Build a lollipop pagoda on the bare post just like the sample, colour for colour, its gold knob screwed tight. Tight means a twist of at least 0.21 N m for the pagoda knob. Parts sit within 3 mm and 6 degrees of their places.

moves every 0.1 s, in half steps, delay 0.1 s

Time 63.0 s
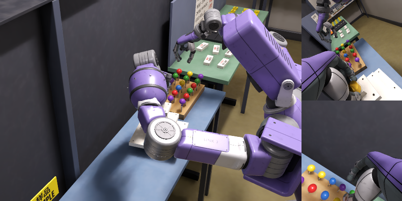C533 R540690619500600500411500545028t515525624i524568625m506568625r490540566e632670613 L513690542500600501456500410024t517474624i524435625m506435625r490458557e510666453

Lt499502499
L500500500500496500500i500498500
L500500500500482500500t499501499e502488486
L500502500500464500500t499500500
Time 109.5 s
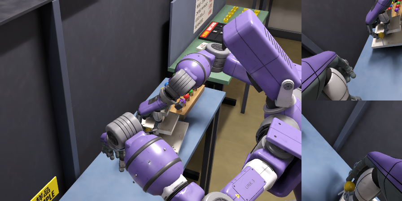C533 R501707516500600500401500512019t515530624i524564625m506563625r490543556e565667578 L478691457500600500539500408042t515482624i524425626m506425626r490459566e536671390

R510488509
R514490512
R519498515
R521504517
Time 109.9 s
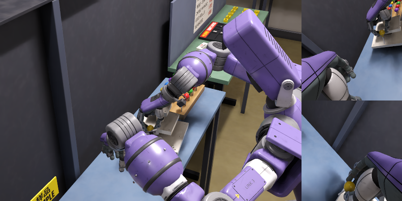C533 R504706518500600500401500512019t515530624i524564625m506563625r490543556e567666581 L478691457500600500539500408042t515482624i524425626m506425626r490459566e536671390

R521506519
R516510513500500498500
R510516509
R507516505
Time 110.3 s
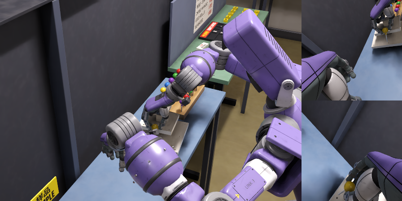C533 R508708521500600500401500512019t515530624i524564625m506563625r490543556e570668584 L478691457500600500539500408042t515482624i524425626m506425626r490459566e536671390

R505512505
R503508504
R502508500
R500508500
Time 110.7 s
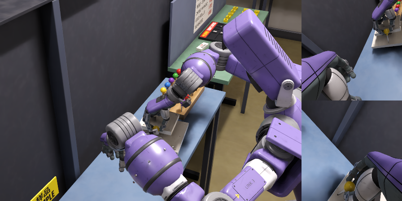C533 R508710522500600500401500512019t515530624i524564625m506563625r490543556e570669585 L478691457500600500539500408042t515482624i524425626m506425626r490459566e536671390

R500508500
hold
hold
hold
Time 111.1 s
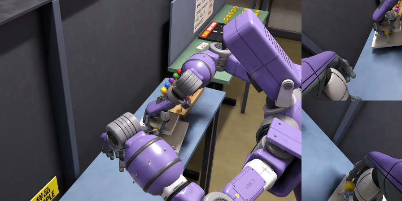C533 R508711522500600500401500512019t515530624i524564625m506563625r490543556e570670585 L478691457500600500539500408042t515482624i524425626m506425626r490459566e536671390

R490504502495500493500
R481508505489500486500e497500496
R485508505492500487500e497500496
hold
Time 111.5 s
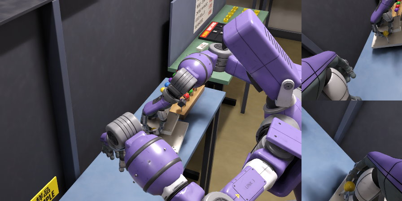C533 R506712522507600495401508512019t515530624i524564625m506563625r490543556e570670584 L478690458500600500539500408042t515482624i524425626m506425626r490459566e536671390

R500500500
hold
hold
hold
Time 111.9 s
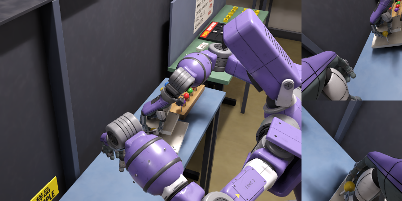C533 R506712522508600495401508512019t515530624i524564625m506563625r490543556e570670584 L478691457500600500539500408042t515482624i524425626m506425626r490459566e536671390

R500504500t500507498m501497498
R498508500t500506499i499496499
Rt500505499m501498499r500500501
Rr500499502
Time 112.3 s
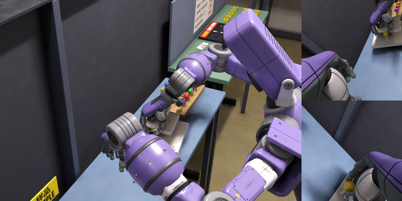C533 R506713522508600495401508512020t514529624i523564625m507563625r490543556e570671584 L478691457500600500539500408042t515482624i524425626m506425626r490459566e536671390

R500500500
Rt501505499i500497500r500499502
Ri500497499
hold
Rr500500501
Rm499498499
Rt501503499i499498499m500499499
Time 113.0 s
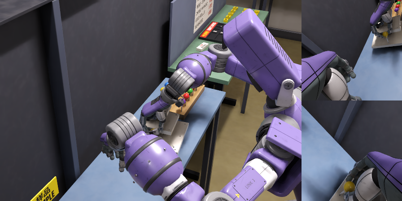C533 R506713522508600495401508512020t514529624i524564625m507563625r490542559e570671584 L478691457500600500539500408042t515482624i524425626m506425626r490459566e536671390

Rt500501500i500499500m500499500
Rt500499500i500501500m501501500r500500499
Rt500499500i500501500m500502500
Rt500498500i500502500m500502500
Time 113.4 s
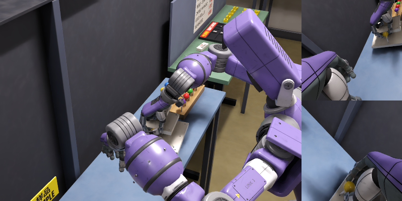C533 R506713522508600495401508512022t514528625i524565625m507564625r490542559e570671584 L478691457500600500539500408042t515482624i524425626m506425626r490459566e536671390

Rt500498500i500503500m500503500
Rt500496500i500504500m500504500
Rm500504500r500499503
Rr500499505
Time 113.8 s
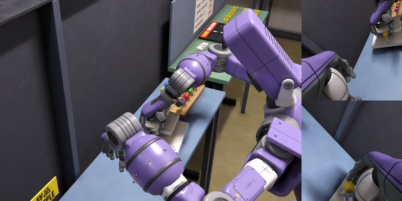C533 R506713522508600495401508512029t514525625i524568625m507568625r490542559e570671584 L478691457500600500539500408042t515482624i524425626m506425626r490459566e536671390

Rt501500500r500499505
R500496500r500499504
R498476500
R489456504r500500502
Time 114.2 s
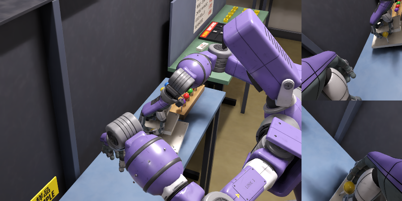C533 R506713522508600495401508512031t515524624i524569625m507570625r490540565e570670584 L478691457500600500539500408042t515482624i524425626m506425626r490459566e536671390

R460454515500498500500
R432466528500496502500
R419482548500494502500
R424492568500492502500t500501500
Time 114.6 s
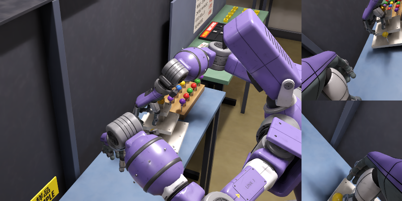C533 R496704526507600495401508510031t515524624i524569625m507570625r490540566e568668581 L478691457500600500539500408042t515482624i524425626m506425626r490459566e536671390

R450498588503492504500t500505499i500498499m499498499r500500499e513502518
R479500601503492504500t500501500i500499500m499499500r499500500
R506500608501492504500r500500501
R524502607501492504500r500500501
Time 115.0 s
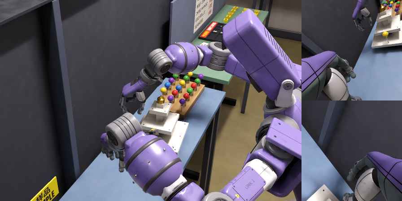C533 R487704545506600497400506504027t515526624i524568625m506569625r490540566e572669588 L478691457500600500539500408042t515482624i524425626m506425626r490459566e536671390

R538504603501492504500
R545506600503492504500e565512558
R547504597502492502500e570508553
R549504597500492502500e569508547
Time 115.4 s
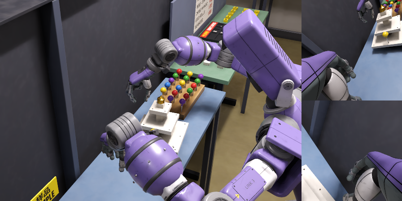C533 R495704567504600498400504498029t515525624i524569625m506569625r490540566e586672600 L478690457500600500539500408042t515482624i524425626m506425626r490459566e536671390

R553504596500492502500
R555504596500492502500
R555504596502492502500
R551508595502492502500
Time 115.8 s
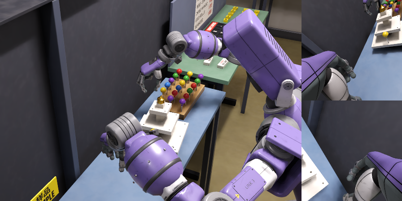C533 R506705587502600499400502492029t515525624i524569625m506569625r490540566e601675608 L478691457500600500539500408042t515482624i524425626m506425626r490459566e536671390

R551514597500492502500
R550524593500494500500e556514517
R538540569500496500500e547510512
R523550543500496500500e532516507
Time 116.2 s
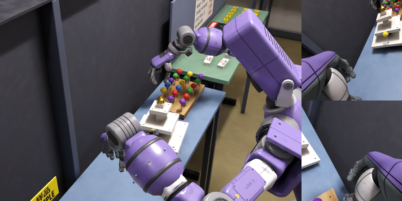C533 R517709606501600499401501487029t515525624i524569625m506569625r490540566e613678612 L478690458500600500539500408042t515482624i524425626m506425626r490459566e536671390

R512538520
hold
R500502500
hold
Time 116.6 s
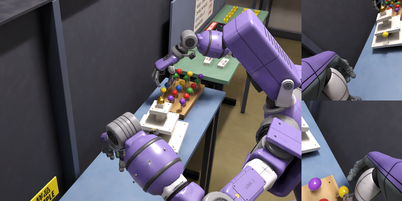C533 R519715610501600499401500486029t515525624i524569625m506569625r490540566e615680612 L478691457500600500539500408042t515482624i524425626m506425626r490459566e536671390

R500502500
R500510500502500500500
R500522500
R500528500
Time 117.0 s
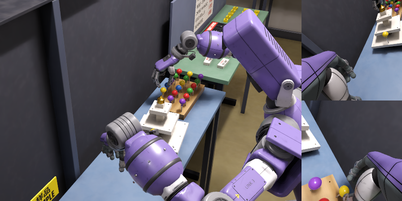C533 R519717610501600500401501486029t515525624i524569625m506569625r490540566e615681612 L478691457500600500539500408042t515482624i524425626m506425626r490459566e536671390

R500530500
R500524500500500502500
R500518500t500503500i500497500m500498500
R500510500t500505500i500495500m500495500
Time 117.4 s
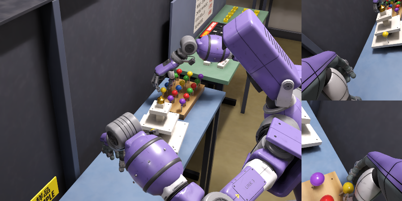C533 R519722610500600500401500486028t515526624i524568625m506568625r490540566e616683612 L478691457500600500539500408042t515482624i524425626m506425626r490459566e536671390

Rt500505500i500495500
R500502500t500505500i500495500m500495500
Rt500499500i499500500m500495500
Rt500503499i499498499m500499499r500500499
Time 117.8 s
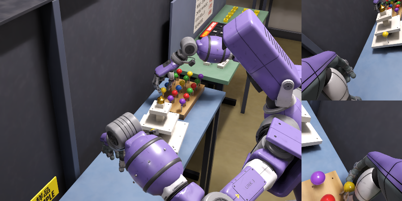C533 R519723610500600500401500486021t515528625i524564626m506563626r490540566e616683612 L478691457500600500539500408042t515482624i524425626m506425626r490459566e536671390

Rt501508498i499496499m500498499r500500498
Rt501510498r500500497
Rt500508498i500497499r500500497
Ri500496499r500500497
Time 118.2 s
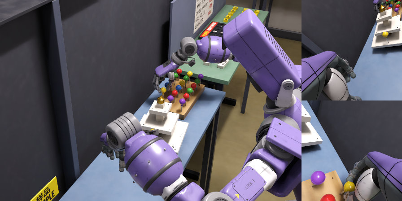C533 R519723610500600500401500486020t515529624i524564626m506564625r490540564e616683612 L478691457500600500539500408042t515482624i524425626m506425626r490459566e536671390

Rr500500497
R500496500m500497499r500500497
R500472500i499496499r500500497
R497446494500498500500r500501497
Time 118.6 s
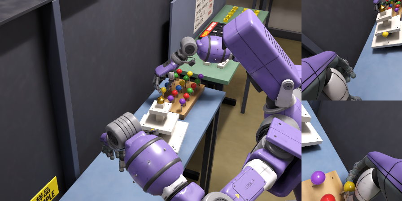C533 R519721610500600500401500486020t515530624i524564626m506564625r490540560e615683612 L478691458500600500539500408042t515482624i524425626m506425626r490459566e536671390

R488426476500486500500
R476426455500476500500
R464446433500468500500t501508498r500501499e443476485
R455466416500462500500e436480481
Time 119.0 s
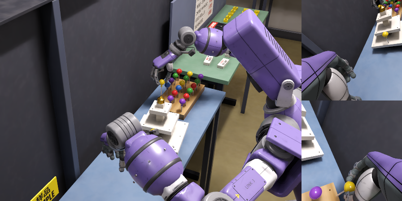C533 R514707601500600500404500471020t515530624i524564626m506564625r490542558e608678610 L478690457500600500539500408042t515482624i524425626m506425626r490459566e536671390

R455486412500462498500m500497498r500501499
R457494416500462498500
R458494420498462500500i499495499r500501499
R458498420498462502500
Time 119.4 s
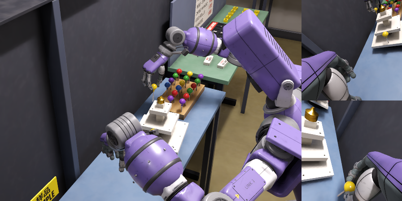C533 R505705584501600500416501446019t515530624i524564626m506564625r490543557e594677605 L478691457500600500539500408042t515482624i524425626m506425626r490459566e536671390

R458500418500462502500
R455500416500462500500t500509498e429492451
R453500413500462500500e427488443
R452502411500466500500
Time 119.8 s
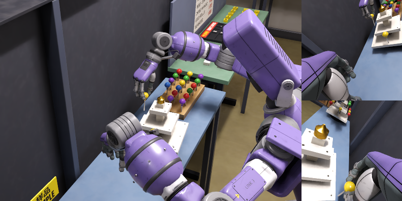C533 R496705566500600500434500425019t515530624i524564626m506564624r490543556e579676595 L478691457500600500539500408042t515482624i524425626m506425626r490459566e536671390

R460512418500470500500
R469518438500480500500
R482516467500490500500
R492506487500496502500
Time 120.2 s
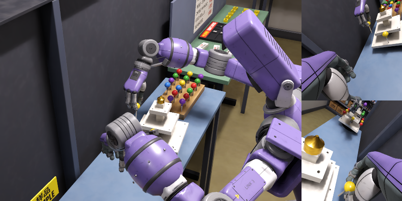C533 R489707553501600500447500415019t515530624i524564626m506564625r490543556e569677584 L478691457500600500539500408042t515482624i524425626m506425626r490459566e536671390

R500500500
hold
hold
R507500495
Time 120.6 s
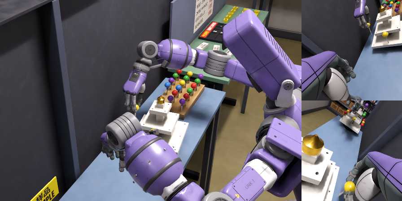C533 R489707553500600500447500415019t515530624i524564626m506564625r490543556e569677585 L478691457500600500539500408042t515482624i524425626m506425626r490459566e536671390

R516500487
R524504484
R524506484
R518508489
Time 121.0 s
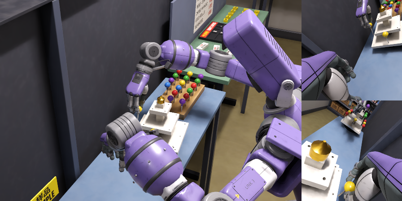C533 R493708550499600500447500415019t515530624i524564626m506564625r490543556e572678588 L478691457500600500539500408042t515482624i524425626m506425626r490459566e536671390

R509508492
R504508497500500498500
R502508498
R500508500
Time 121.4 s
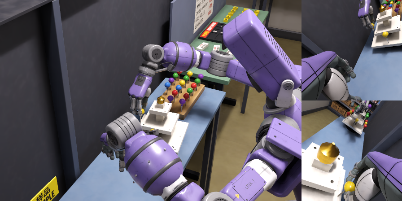C533 R494710549500600500447500415019t515530624i524564626m506564625r490543556e573679589 L478691457500600500539500408042t515482624i524425626m506425626r490459566e536671390

R500508500
hold
hold
R500500500
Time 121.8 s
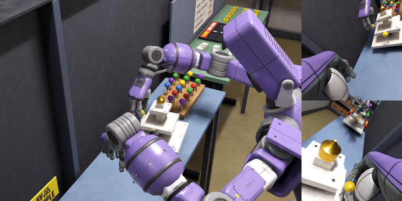C533 R494711549500600500447500415019t515530624i524564626m506564625r490543556e573680589 L478691457500600500539500408042t515482624i524425626m506425626r490459566e536671390

hold
R498502500
R491506497499500496500
R487510496501500492500
R489506498501500492500
R496502499
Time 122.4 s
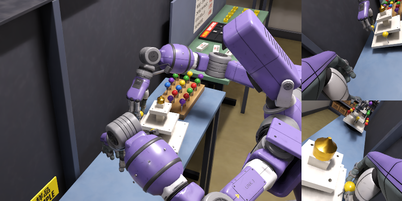C533 R493712548505600500447503415019t515530624i524564626m506564625r490543556e570680586 L478691457500600500539500408042t515482624i524425626m506425626r490459566e536671390

hold
hold
R500504500t501507498i499495498m500497500
R500506498t501506498m500498500
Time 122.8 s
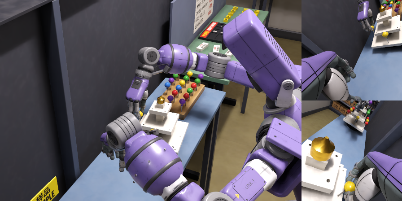C533 R493713548505600500447503415019t515530624i524564626m506564625r490543556e570680586 L478691457500600500539500408042t515482624i524425626m506425626r490459566e536671390

R500506498i499496499
Rt501505499m500499500r500499501
Ri500497499r500499502
hold
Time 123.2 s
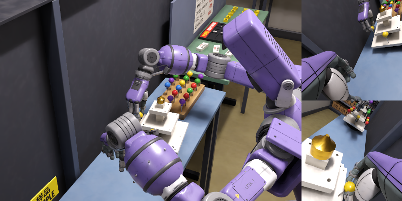C533 R493713548505600500447503415020t515529624i524564626m506564625r490542557e570680586 L478691457500600500539500408042t515482624i524425626m506425626r490459566e536671390

Rt501505499r500499502
Rt500504499
hold
Rr500500501
Rt500503500i499498500
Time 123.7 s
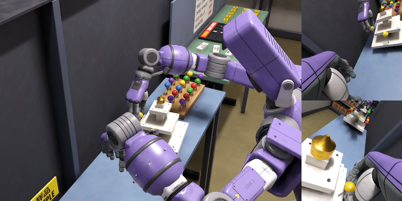C533 R493713548505600500447503415020t515529624i524564625m506564625r490542560e570680586 L478691457500600500539500408042t515482624i524425626m506425626r490459566e536671390

Rt500501500i500499500m500499500
Rt500499500i500501500m500501500r500500499
Ri500501500m500502500
Rt500498500i500502500m500503500
Rt500498500i500503500m500503500
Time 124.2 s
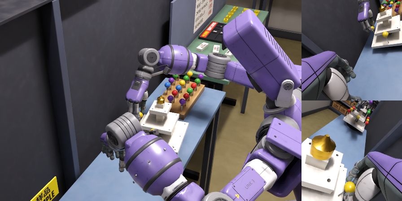C533 R493713548505600500447503415023t515528624i524565626m506566626r490541559e570680586 L478691457500600500539500408042t515482624i524425626m506425626r490459566e536671390

Rt500496500i500504500m500504500r500500501
Rr500499504
Rr500499505
Rr500499505
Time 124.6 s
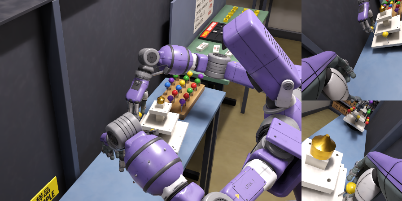C533 R493713548505600500447503415031t515524624i524569626m506570626r490541562e570680586 L478691457500600500539500408042t515482624i524425626m506425626r490459566e536671390

R500496502
R503476504500502500500r500500502e503480504
R506456509500504500500
R520456535500514502500r500500501
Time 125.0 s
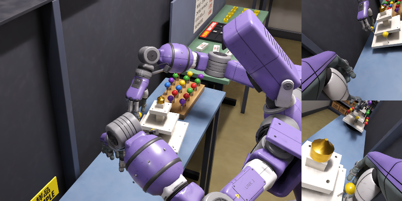C533 R493709549505600500446503416031t515524624i524569626m506570626r490540565e571677586 L478690457500600500539500408042t515482624i524425626m506425626r490459566e536671390

R537472563500526502500
R548488579500534502500
R550498577500536500500t500501500i499499500m500499500
R547504571500538500500t500502500e574498554
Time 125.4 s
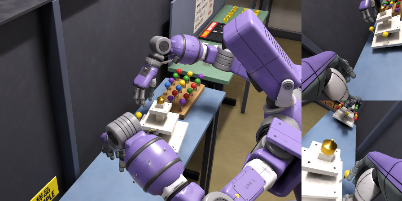C533 R502705563503600500429502430031t515524624i524569626m506570626r490540566e584677598 L478691458500600500539500408042t515482624i524425626m506425626r490459566e536671390

R546508565500538500500i500499500
R545510563500538502500m500499500
R545510561502538502500
R547510563502538500500
